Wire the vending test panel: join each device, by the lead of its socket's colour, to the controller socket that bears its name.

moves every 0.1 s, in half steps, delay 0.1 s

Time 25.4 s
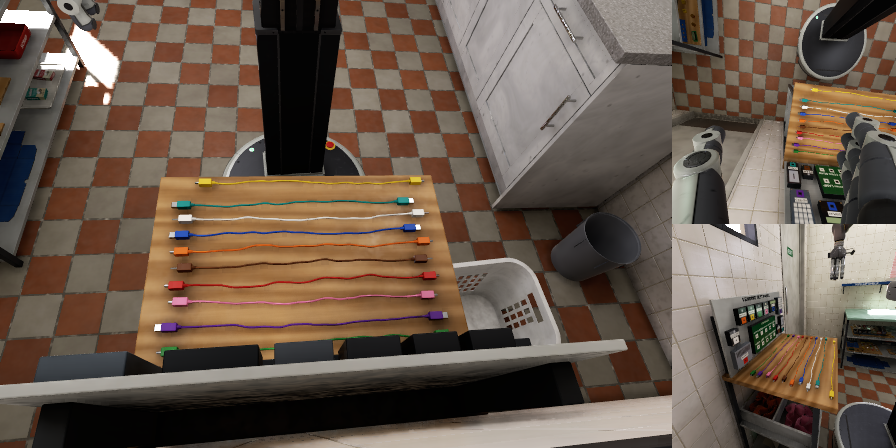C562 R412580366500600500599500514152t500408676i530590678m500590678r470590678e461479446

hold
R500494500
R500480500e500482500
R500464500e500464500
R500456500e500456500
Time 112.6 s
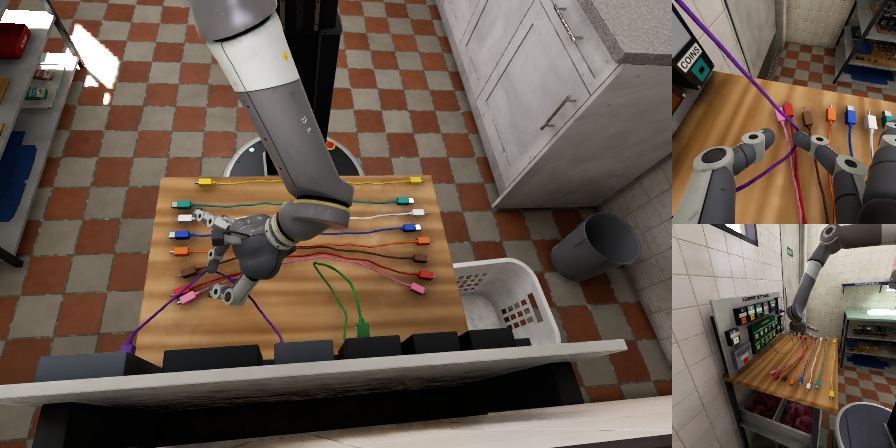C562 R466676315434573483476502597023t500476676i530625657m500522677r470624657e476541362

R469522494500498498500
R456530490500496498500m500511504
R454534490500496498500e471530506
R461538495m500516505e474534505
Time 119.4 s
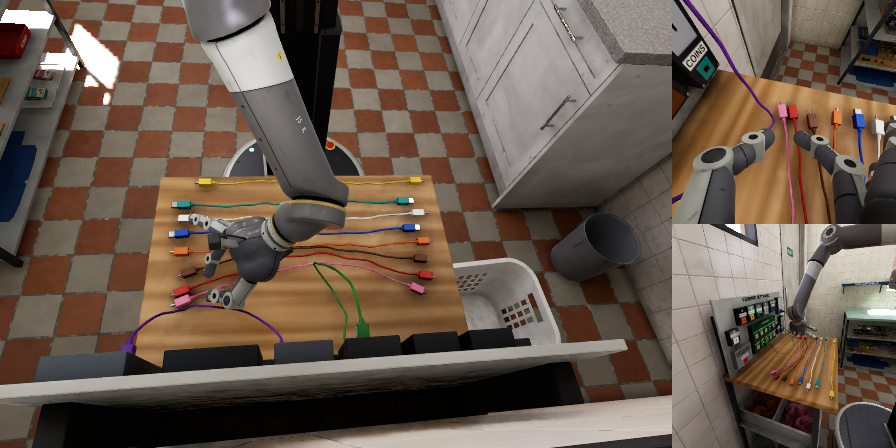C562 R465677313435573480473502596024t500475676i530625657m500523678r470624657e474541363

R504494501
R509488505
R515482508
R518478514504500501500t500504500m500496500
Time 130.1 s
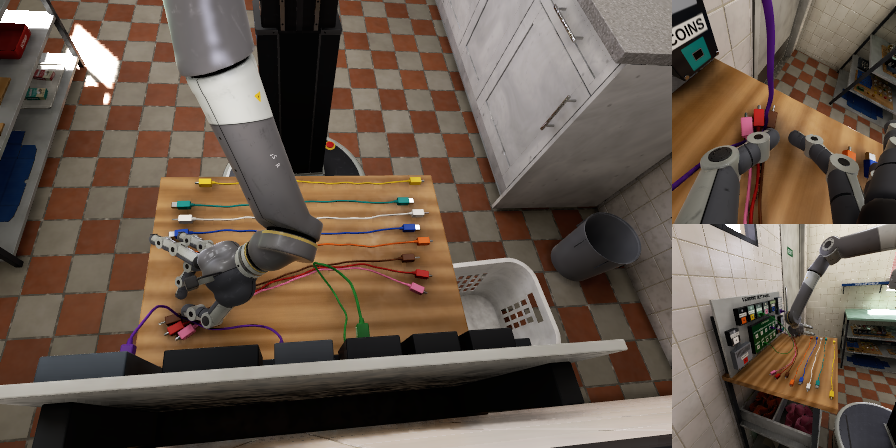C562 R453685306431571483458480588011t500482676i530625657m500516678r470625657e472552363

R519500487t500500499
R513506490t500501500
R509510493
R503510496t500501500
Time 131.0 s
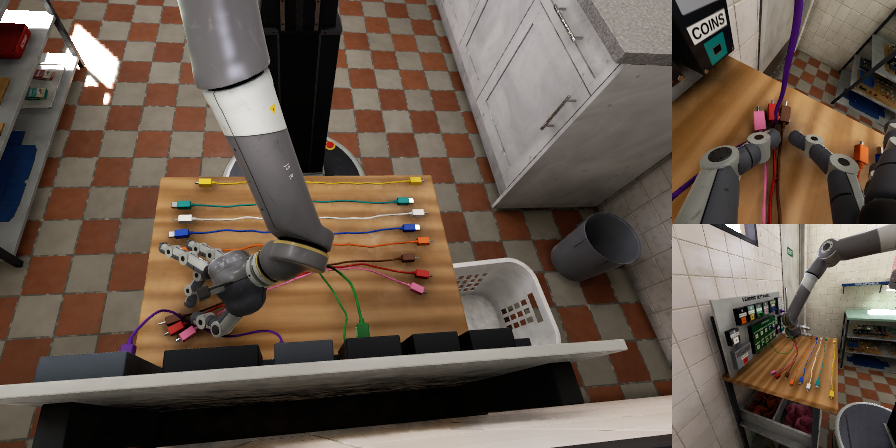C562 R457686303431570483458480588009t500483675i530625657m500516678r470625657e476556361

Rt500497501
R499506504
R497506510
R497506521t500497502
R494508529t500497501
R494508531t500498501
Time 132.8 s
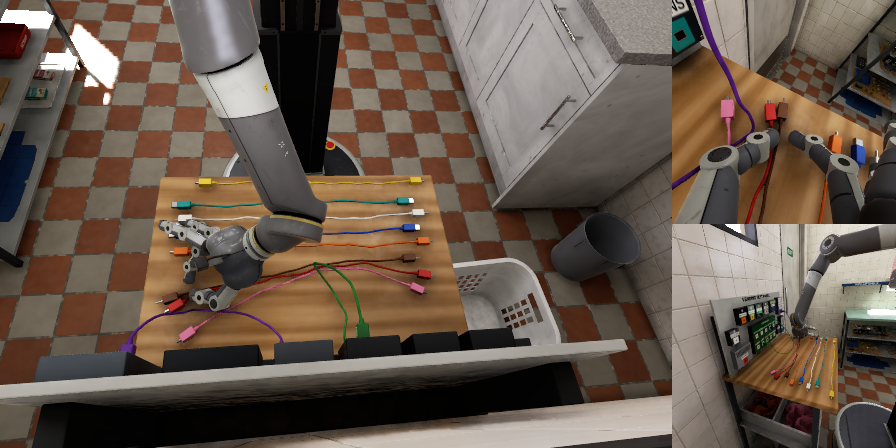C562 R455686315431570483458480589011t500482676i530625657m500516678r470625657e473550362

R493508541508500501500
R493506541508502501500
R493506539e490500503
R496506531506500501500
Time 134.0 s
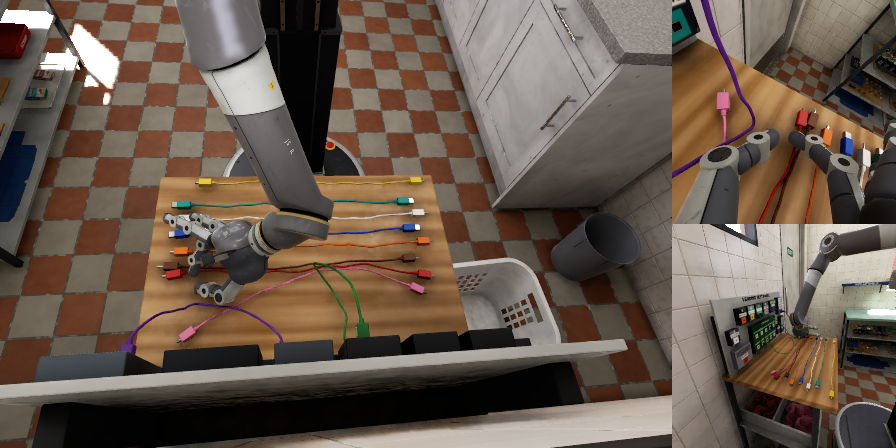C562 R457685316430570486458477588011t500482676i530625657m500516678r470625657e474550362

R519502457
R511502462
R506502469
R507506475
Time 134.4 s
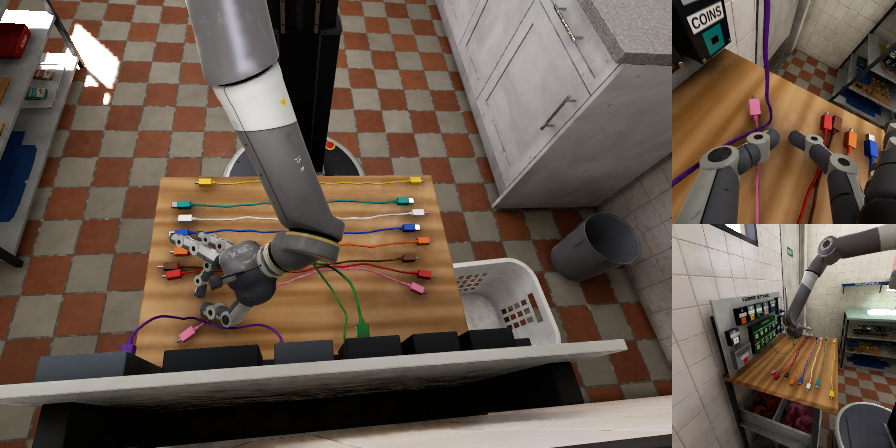C562 R461685306431570484459479589011t500482676i530625657m500516678r470625657e478554361

R506508483
R503510494
hold
Rt500497501
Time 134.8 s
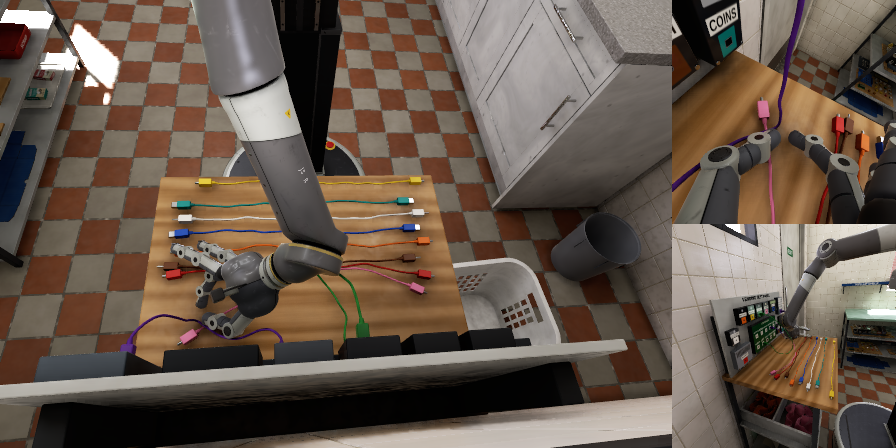C562 R462686302430570484459479589009t500484675i530625657m500516678r470625657e480557360

hold
Rt500496502
R499506504t500495502
R497506510
R496506519t500494502
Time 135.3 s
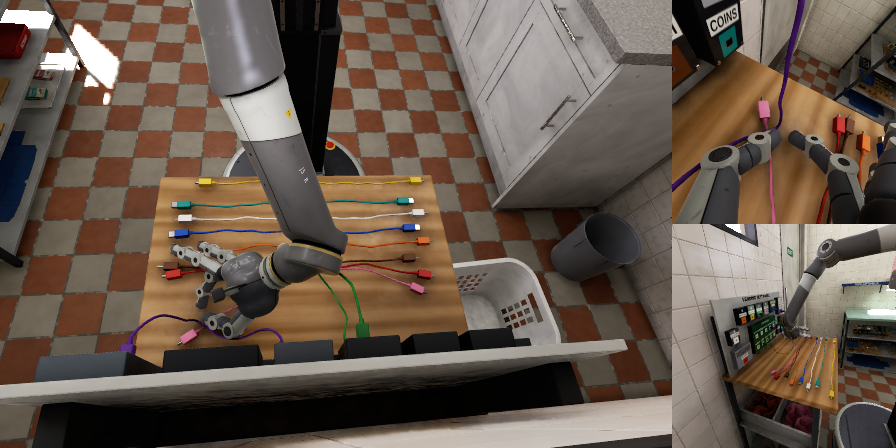C562 R462686302431570483458480589009t500484675i530625657m500516678r470625657e480556360

R496506529
R495508537
R491508538t500499501e482496504
R487510538t500500501
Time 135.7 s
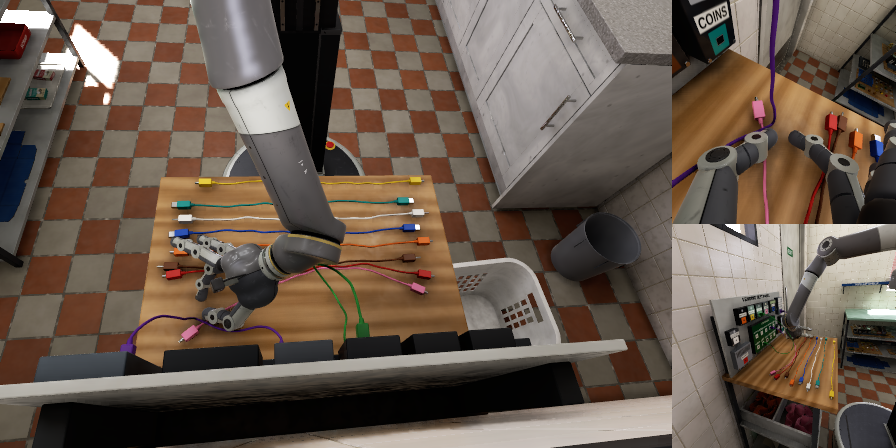C562 R462686307431570483458480589014t500479676i530625657m500516678r470625657e479554361

R485510538t500501501
R485510540t500502500
R487510536t500503500
R488510528t500503499
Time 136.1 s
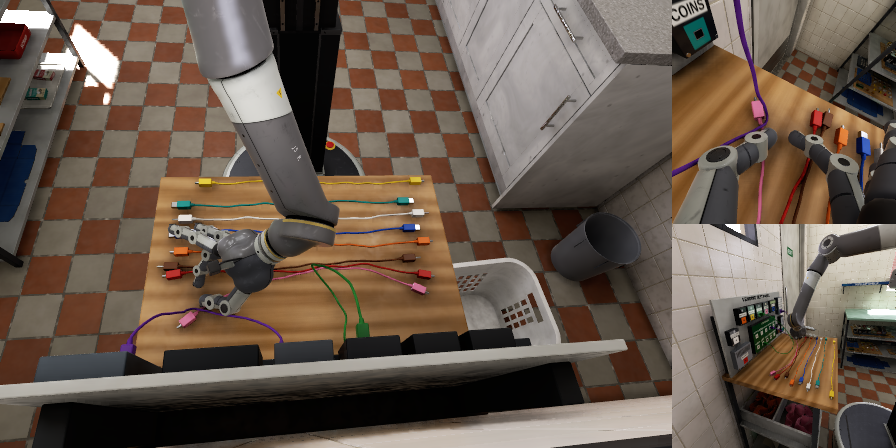C562 R459686313431570482458481589014t500479677i530625657m500516678r470625657e476551361

R490510517t500503499
R495508511
hold
R499508506t500502500
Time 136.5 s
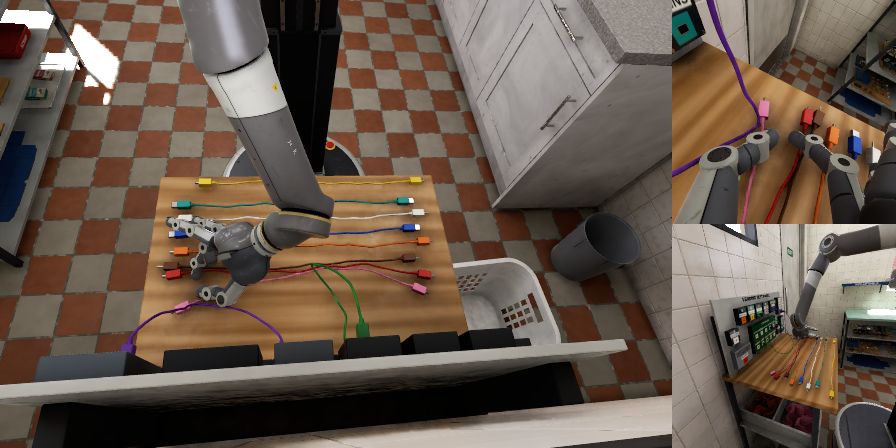C562 R458686316431570482458481589011t500481676i530625657m500516678r470625657e475550362

Rt500499500m500502500
R498502502t500498500
R500496498502502498500t500496500m500504500
R504492487496510497500t500492500m500505500
R509492479490518497500t500494500
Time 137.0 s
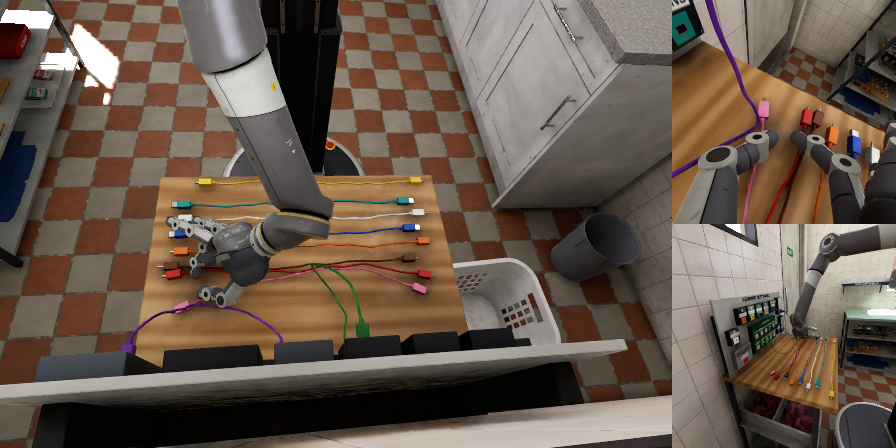C562 R458686316431571484459481589016t500480676i530625657m500519678r470625657e475550362

R513498474488524498500
R510502472485528496500t500499500
R499502476489522495500e500516500
R487502481494512497500e490516501
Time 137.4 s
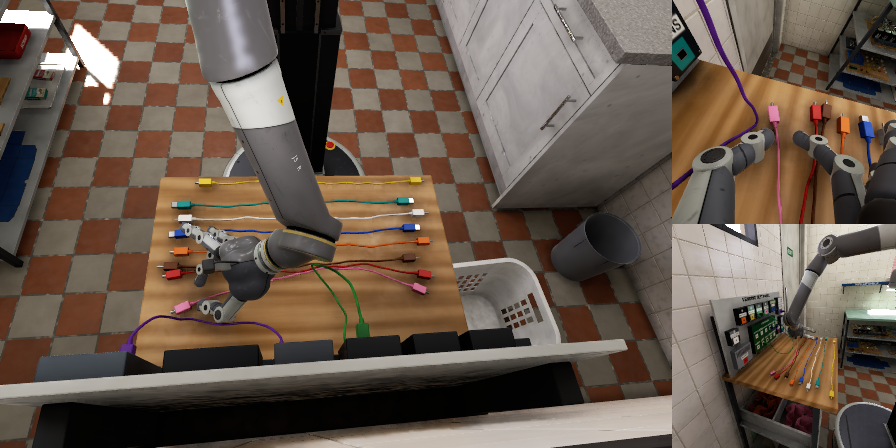C562 R460685310431571490477491597024t500475676i530625657m500522678r470625657e478552361

R482504486
R485504490
R492502497
hold
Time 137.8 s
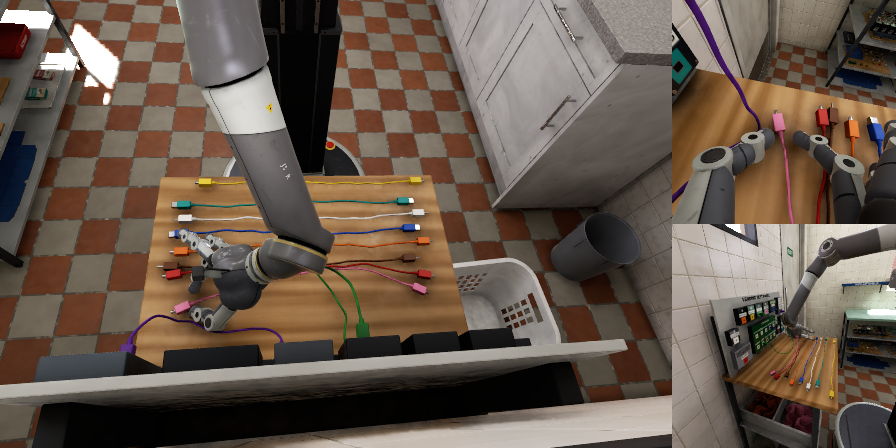C562 R457686307431572491480493598024t500475676i530625657m500522678r470625657e476555361

hold
hold
R494502497496500499500
R489504493492500497500
R483506492492500497500
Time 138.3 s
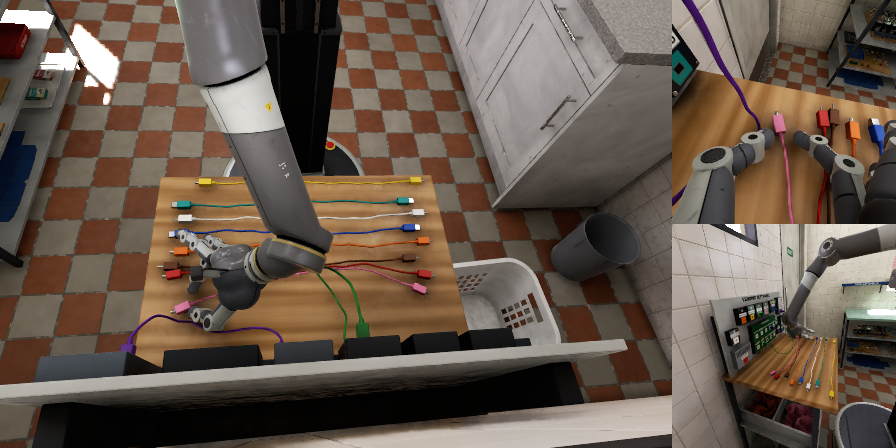C562 R456686307431572490480494598024t500475676i530625657m500522678r470625657e475554362

R483508492489500495500
R489510495
R494510501t500504500m500495500
R497510504m500494500
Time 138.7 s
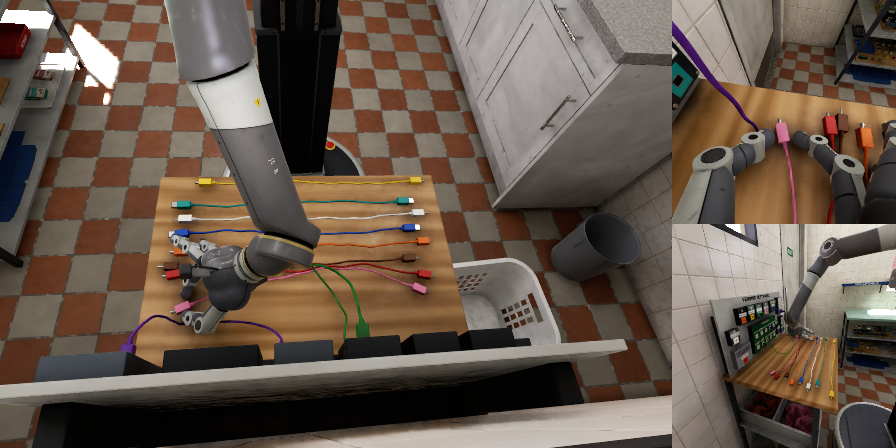C562 R453687306433573485480501598023t500475676i530625657m500522678r470626655e473554362

R497510506
R495510509t500505500m500494500
Rm500494500
Rt500505500m500494500
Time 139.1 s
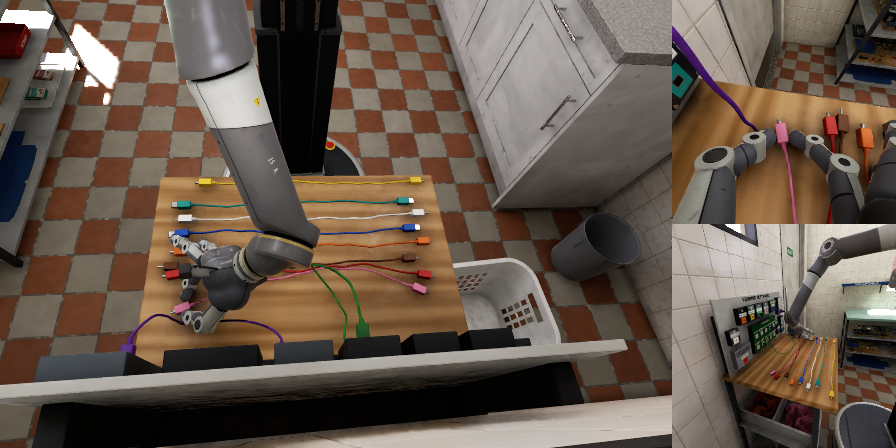C562 R453687306433573485480501598016t500477676i530625657m500516678r470627655e473554362

Rt500505498i500499501m500493497r500497503
Rt500513496i500494505m500482492r500493506
Rt500520492i500493506m500472486
Rt500522491i500492506m500471485r500493506
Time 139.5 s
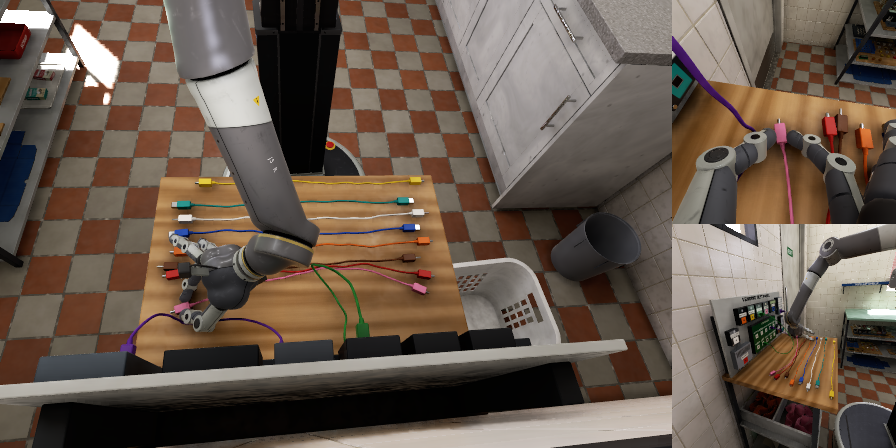C562 R453687306433573485480501598012t500478676i530624657m500513679r470627655e473554362

Ri500492506r500493506
R499508504i500492506r500493506
R499502508i500492505
R498492518i500492505r500493506
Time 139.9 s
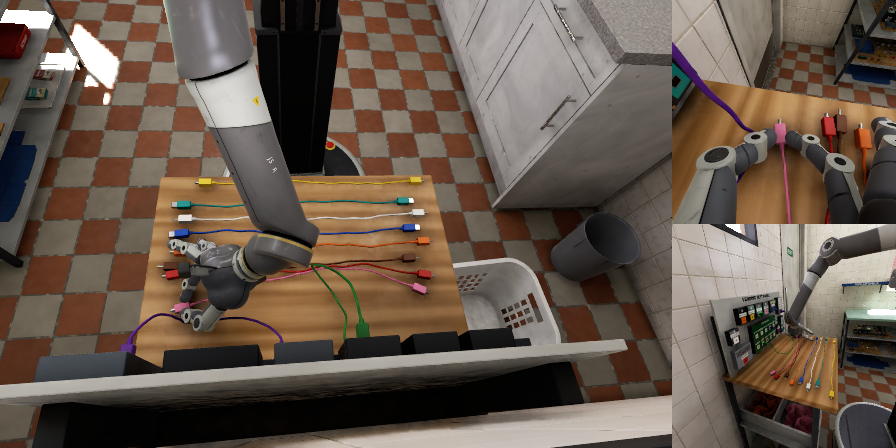C562 R453687306433573486480501598010t500478676i530614665m500511678r470625656e473553362

R498478533496498501500i500492505r500492506
R503468552i500492505r500492506e485452508
R505460570t500517494i500492505m500479490r500492506e481442513
R506458580500498500500t500517493i500491504m500478489r500492505e488434514
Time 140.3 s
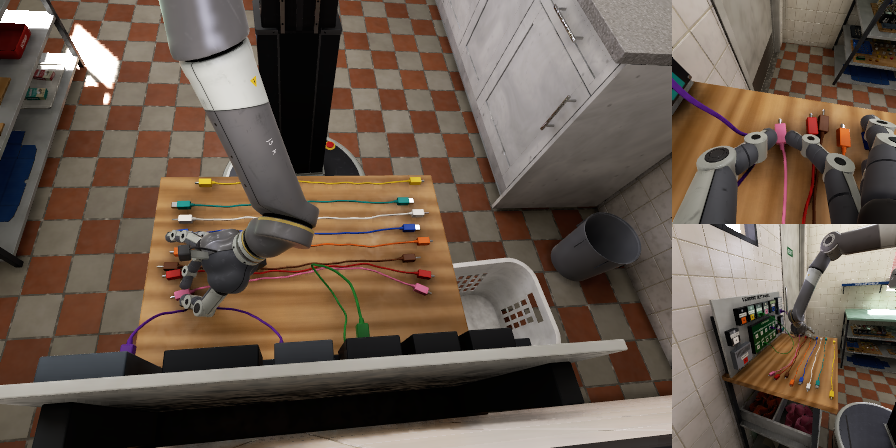C562 R453683313433573484479502598009t500479676i530604672m500512678r470616664e470546364

R510454575500492500500t500519492m500475487r500492505e490434515
R516446556500484500500t500521491i500495502m500472485r500492505
R520436532502476502500r500492505
R525428505502470502500r500492505e497426525
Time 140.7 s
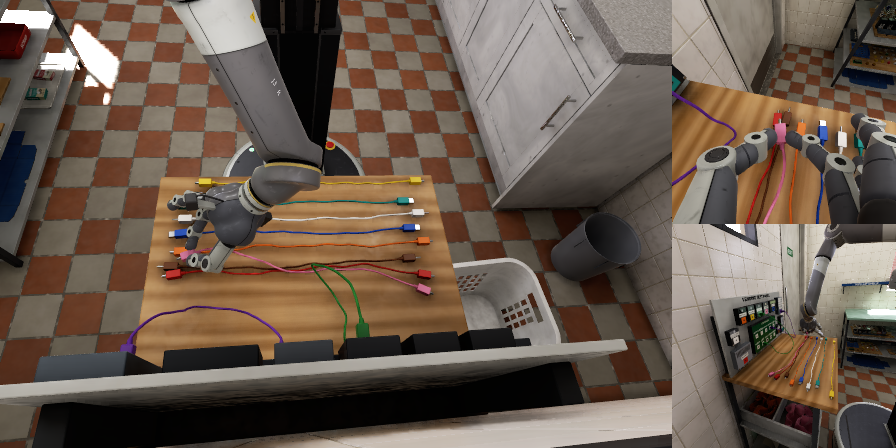C562 R455672329435573479472503596009t500479676i530595676m500512678r470607670e468531367

R530420480500468500500r500491504e498428529
R532418464500466500500e498428533
R534422451500466500500r500495502e498436533
R535428445500466500500
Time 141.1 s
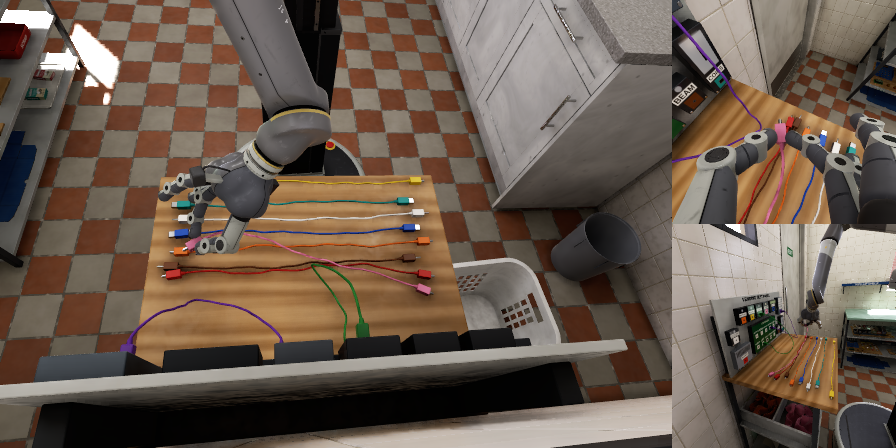C562 R462654326442573463449502586009t500479676i530594676m500512678r470597675e467514374

R535436441500464500500
R535448443500462500500
R535462447500462500500
R534476453500464498500e482490516
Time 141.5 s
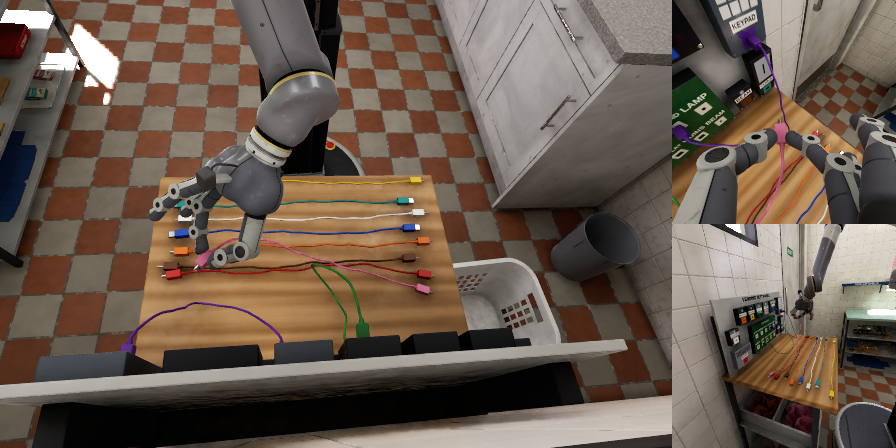C562 R469641314452573451430502571009t500479676i530594676m500512678r470595676e468503380

R533494461500464498500e473504512
R528508468498462498500
R526522470498462498500
R522532471500462498500
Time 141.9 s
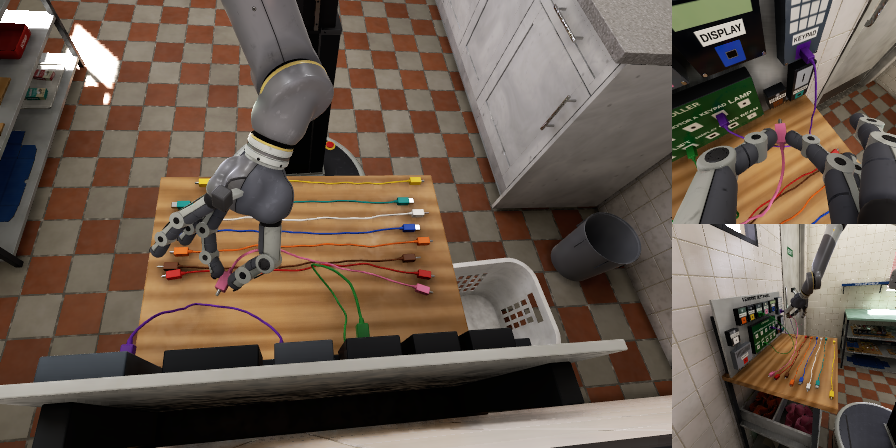C562 R478638303470573438411502545009t500479676i530594676m500512678r470595676e463503383

R518538469500462498500
R514542466500464498500
R511542458500468498500
R506538455500474498500
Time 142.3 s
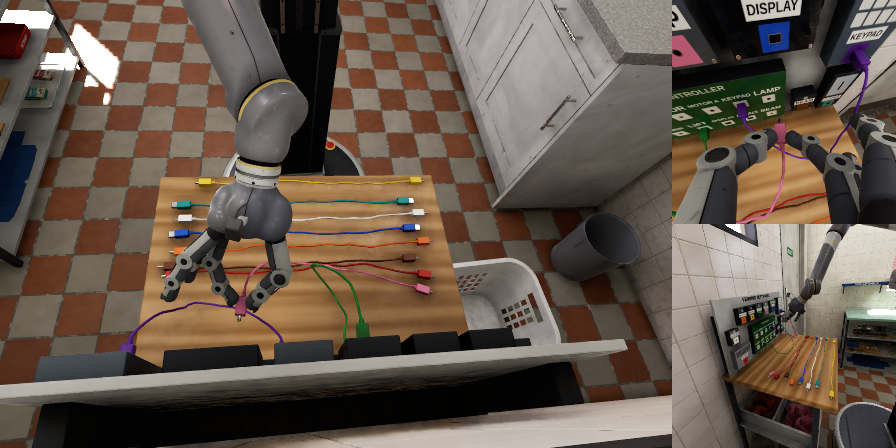C562 R483646296489573433402502518009t500479676i530594676m500512678r470595676e456511381

R503530459500482498500
R502522467500488498500
R501514480
R501508490t500519492m500475487
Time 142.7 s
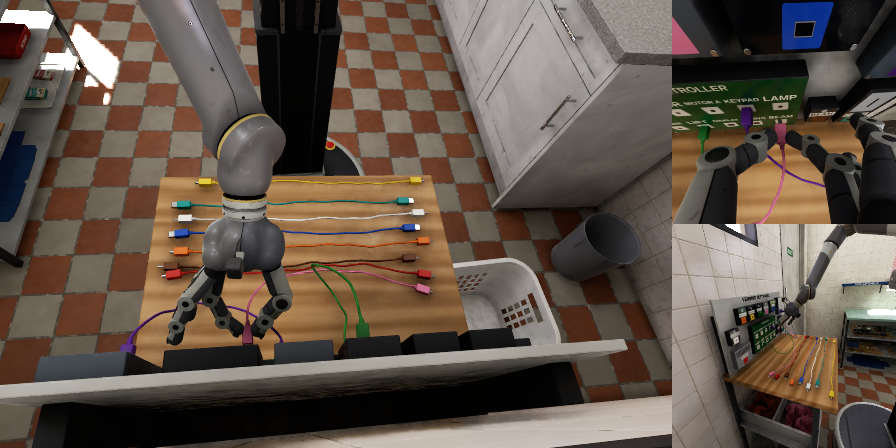C562 R484652287500573432400503503009t500479676i530594676m500512678r470595676e453519379

R501502496t500514495i500499501m500483492r500498501
Rt500511497m500487495r500499501
hold
hold
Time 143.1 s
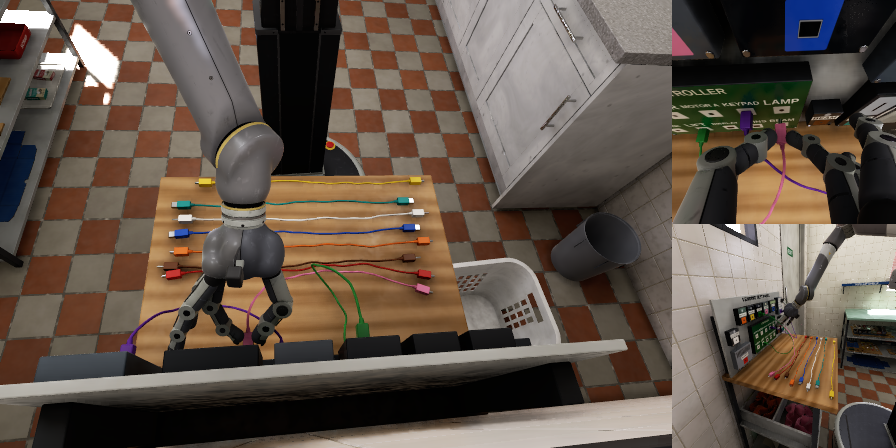C562 R484653285501573432400503502010t500479676i530594677m500512678r470594677e453521378

R497500492500502500500i500501499
R496500486498504500500
R498500486
R500500486500502500500
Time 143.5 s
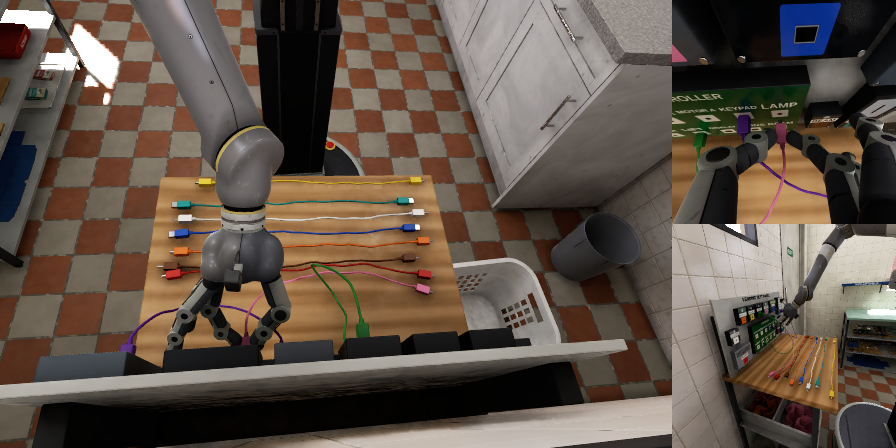C562 R484653283500573431400503504010t500479677i530594676m500513678r470594677e454521378

R500500488
R503500490
R501498490
R498500488t500512495m500483492r500501499
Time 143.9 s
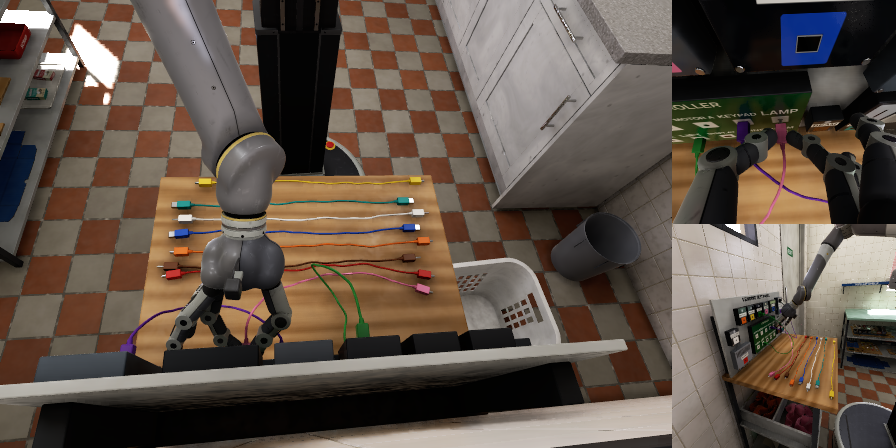C562 R484653281499573431400503505010t500479677i530595676m500513678r470594677e455522377

Rt500514495m500480491
Rt500516493m500477489
Rt500517493m500474488
R499500492t500519492m500472486
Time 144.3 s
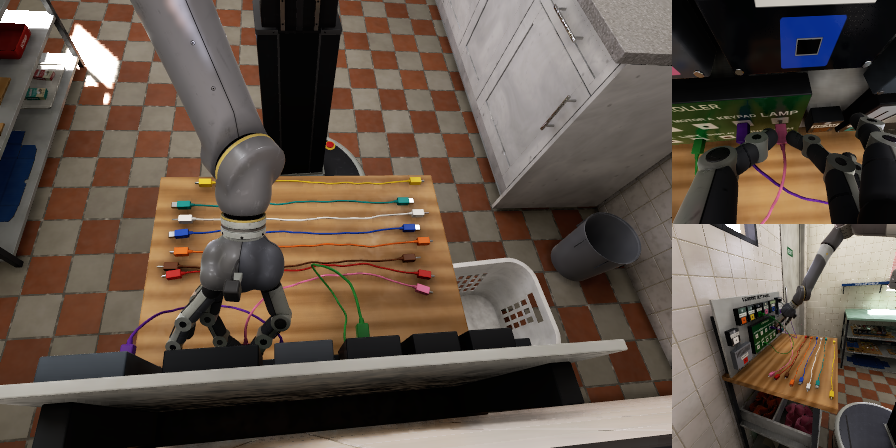C562 R484653281499573432400503505010t500480676i530595676m500513678r470595676e456522376

Rt500520492m500470485
R499500492
R500502488
R500502484
R499502480
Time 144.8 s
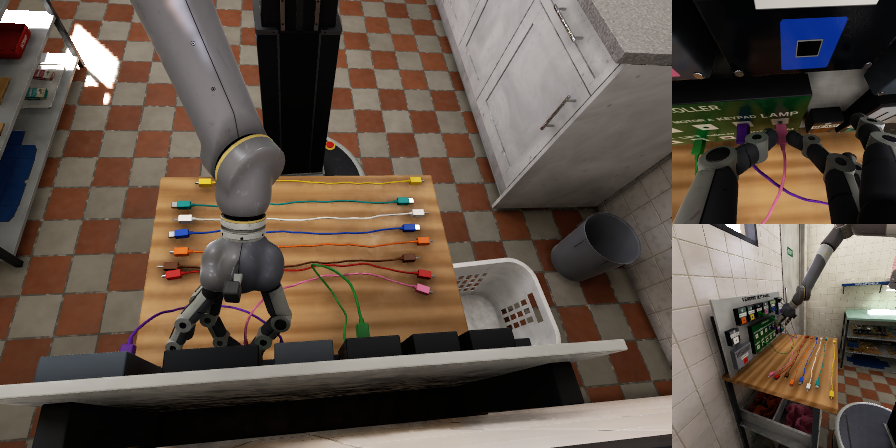C562 R484653281499573432400504505009t500480676i530595676m500513678r470595676e456522376

R499502478
R499502478
hold
hold
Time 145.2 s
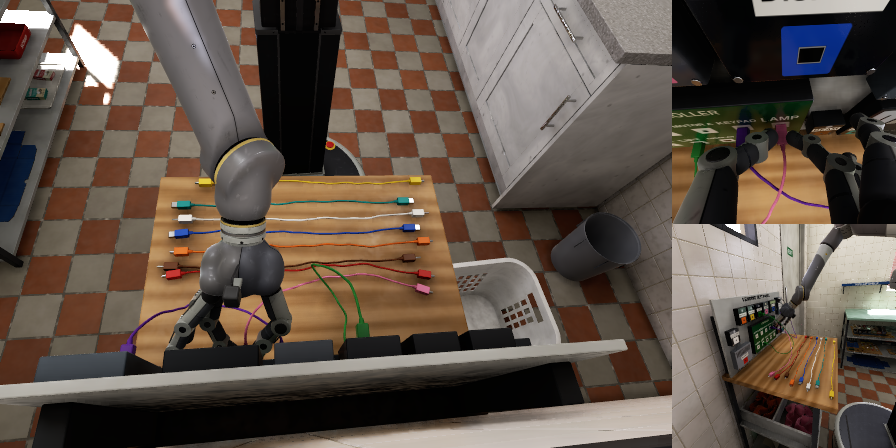C562 R484653279500573432400504504009t500480676i530595676m500513678r470595676e457522376

hold
R498502488t500510496m500485494
R499500492t500499500m500499500
R499500494t500498500m500501500
R500500498t500499500
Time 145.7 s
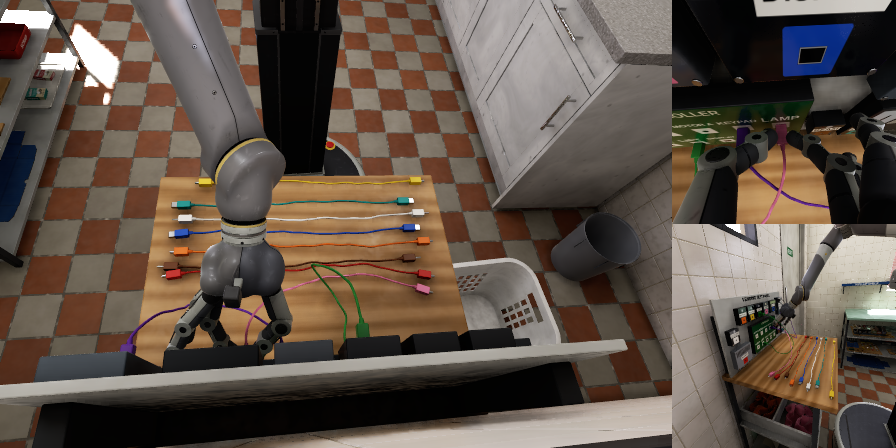C562 R484653279499573432400504505011t500479676i530595676m500513678r470595676e457522376

R499494508t500499500m500501500
R500486518t500498500m500502500
R504472534t500495500i500514493m500509500r500513493
R508460547t500497500i500520489m500508500r500520489
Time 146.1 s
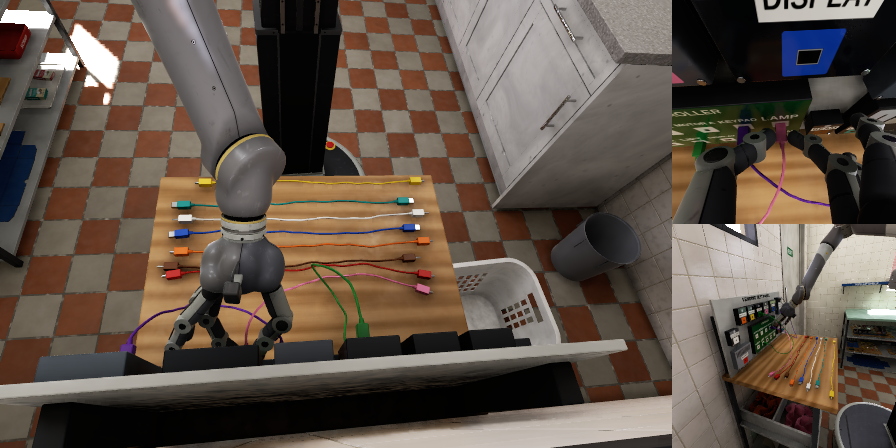C562 R484652281499573431400503505014t500477676i530595676m500515678r470595676e456520377

R512450561500498500500t500499500i500520488m500506500
R519446570500494500500i500516489r500515490
R526448575500488500500i500512491r500512491
R533452578502480500500i500508493r500510492e479450553
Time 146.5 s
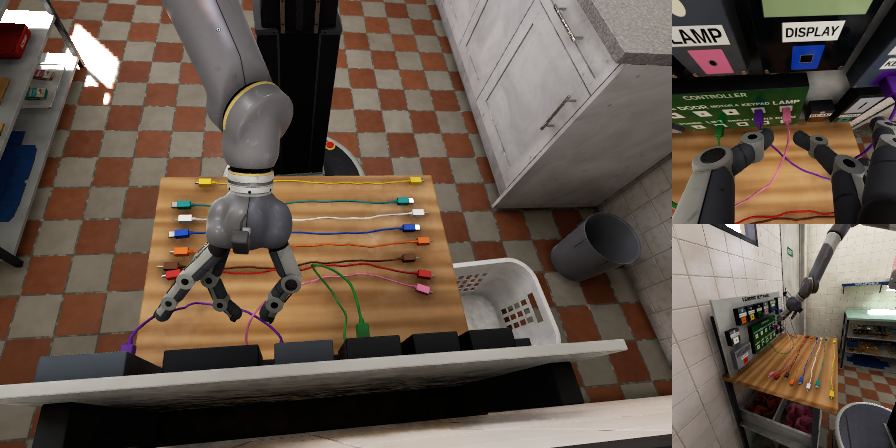C562 R487641294500572431400503503025t500474676i530616664m500523678r470614665e454508384

R538456578502474500500i500504496
R543462579500472500500
R549470578500470500500i500505496
R554476576500468500500i500505496
